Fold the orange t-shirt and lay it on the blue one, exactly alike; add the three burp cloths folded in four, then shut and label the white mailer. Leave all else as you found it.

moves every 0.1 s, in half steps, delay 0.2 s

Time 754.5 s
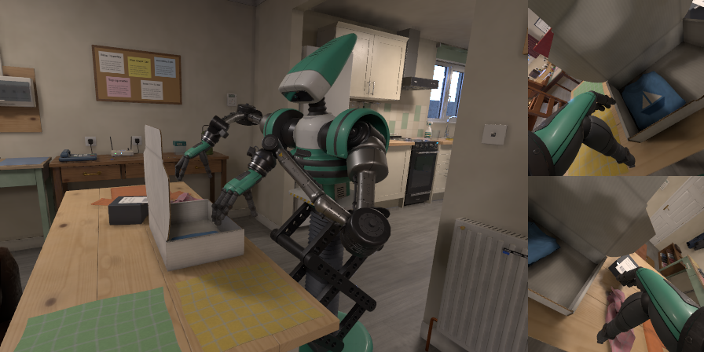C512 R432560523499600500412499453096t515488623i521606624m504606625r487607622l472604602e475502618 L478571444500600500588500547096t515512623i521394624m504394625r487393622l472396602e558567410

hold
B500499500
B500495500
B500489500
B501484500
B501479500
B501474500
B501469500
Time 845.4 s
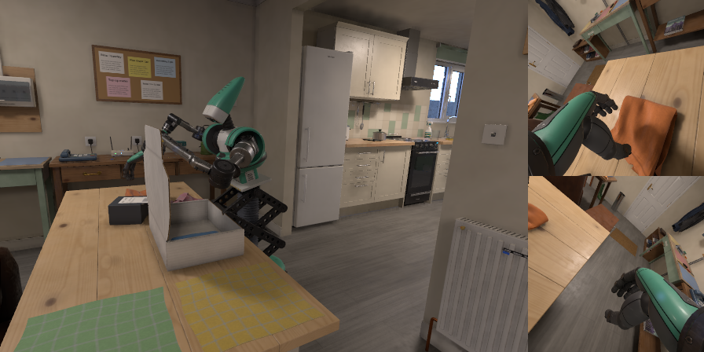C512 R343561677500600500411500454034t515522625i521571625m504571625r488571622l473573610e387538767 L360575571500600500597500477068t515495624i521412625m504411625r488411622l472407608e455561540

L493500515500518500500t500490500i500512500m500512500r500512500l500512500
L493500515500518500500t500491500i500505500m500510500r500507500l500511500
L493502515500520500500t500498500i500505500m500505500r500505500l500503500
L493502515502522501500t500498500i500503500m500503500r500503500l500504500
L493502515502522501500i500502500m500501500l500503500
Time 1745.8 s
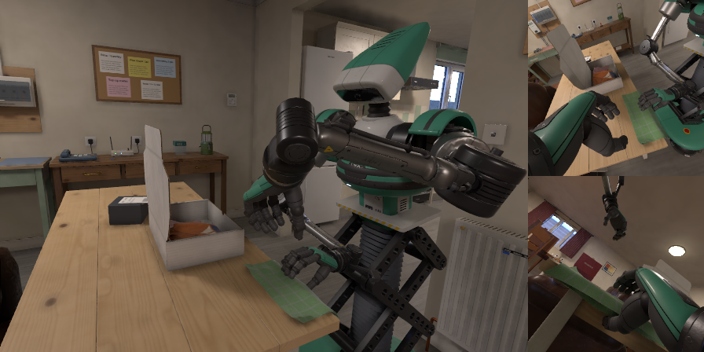C512 R520600410427547451461412473058t515510625i521583625m504583625r488584622l472586609e519576509 L508548371527594520555502416042t515481624i521425625m504425625r487424621l473422609e582523362

R503496502
hold
hold
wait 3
R501498498t500503500i500498500m500498500r500498500l500498500
R501496498502500501500t500507500i500495500m500495500r500495500l500495500
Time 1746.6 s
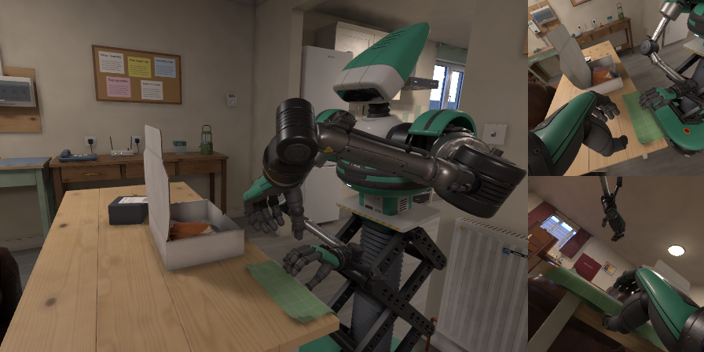C512 R521599410427547450461412474058t515510625i521583625m504583625r488584622l472586609e520577510 L508548371527594520555502416042t515481624i521425625m504425625r487424621l473422609e582523362

Rt500506500l500495500
R502496501t500505500i500495500m500495500r500495500l500495500
R503494502t500504500i500495500m500495500r500495500l500495500
R503494502i500495500m500495500r500495500l500495500
R503496502t500504500i500495500m500495500r500495500l500495500
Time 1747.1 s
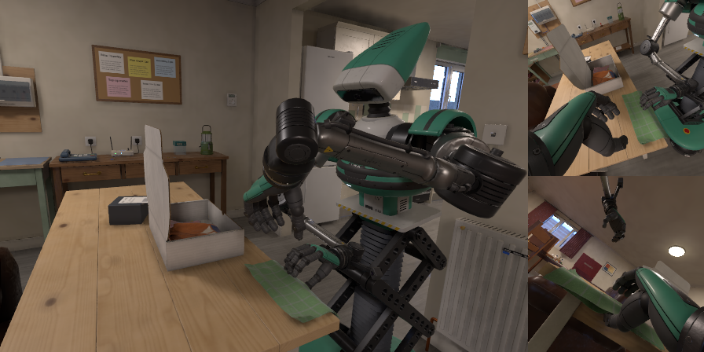C512 R521599410427547451461412473046t515517625i521578625m504578625r488578622l472579609e520577510 L508548371527594520555502416042t515481624i521425625m504425625r487424621l473422609e582523362

R503496502t500504500i500495500m500495500r500494500l500495500
R503496502t500504500i500495500m500495500r500494500l500495500
R502496501t500505500i500495500m500495500r500494500l500495500
R502496501t500505500i500495500m500495500r500494500l500495500
R503496502t500505500i500495500m500495500r500494500l500495500
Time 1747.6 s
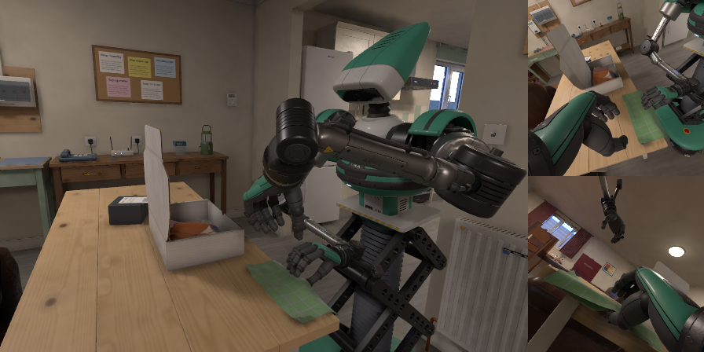C512 R522597411427547451461412473033t515522625i521570625m504570625r488570622l472571609e520577510 L508548371527594520555502416042t515481624i521425625m504425625r487424621l473422609e582523362

R503496502t499505500i500495500m500495500r500494500l500495500
R503496502t499505500i500495500m500495500r500494500l500495500
Rt500505500i500495500m500495500r500494500l500495500
R502498501t500505500i500495500m500495500r500494500l500495500
R503498502t500506500i500495500m500495500r500494500l501495500
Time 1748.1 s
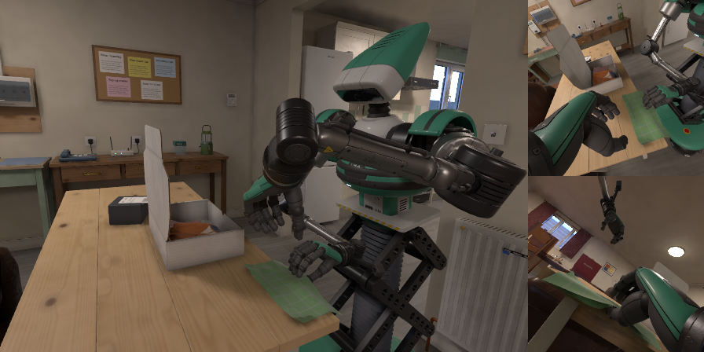C512 R523597411427547451461412473018t515529625i521562625m504562625r488561622l472564609e520577510 L508548371527594520555502416042t515481624i521425625m504425625r487424621l473422609e582523362

R503500502t500506500i500495500m500495500r500494499l501494500
R502502501t500506500i500495500m500494500r500494499l500495500
R502502501t500506500i500495500m500494500r500494500l500495500
R502504501t500506500i500495500m500494500l500495500
R502504501t500507500i500494500m500494500r500496500l500495500
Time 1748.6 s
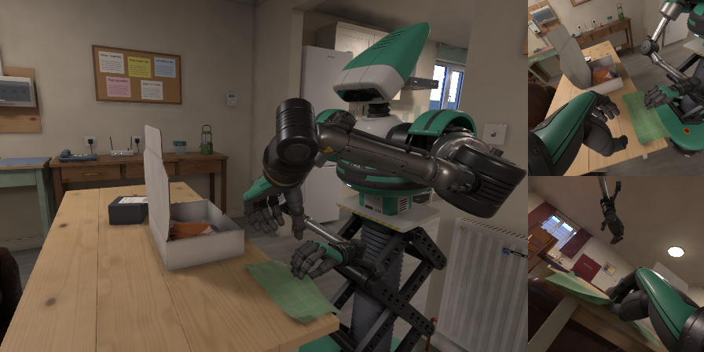C512 R523597411427547451461412473002t515538625i521555626m504554626r488552621l472556609e520577510 L508548371527594520555502416042t515481624i521425625m504425625r487424621l473422609e582523362

R502502501t500507499i500493498m500494499l500495500
Ri500495499m500497499
Rt502520493i499489496m501493496
Rt504535484i498483492m501490494
Rt505544477i498477489m501487493
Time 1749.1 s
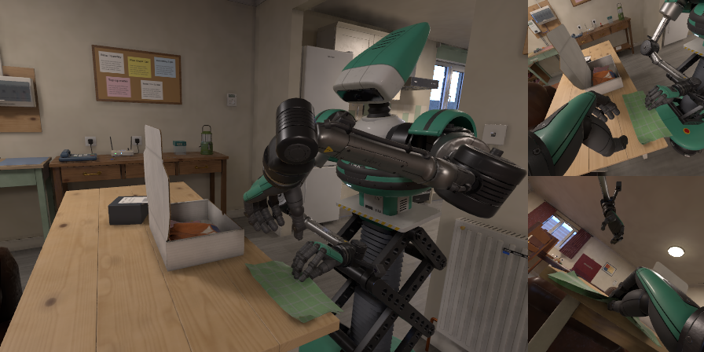C512 R523597411427547451461412473000t515538626i521551626m504550627r488547622l472549609e520578511 L508548371527594520555502416042t515481624i521425625m504425625r487424621l473422609e582523362

hold
Rt505541478m501487493
hold
Ri497475488
hold
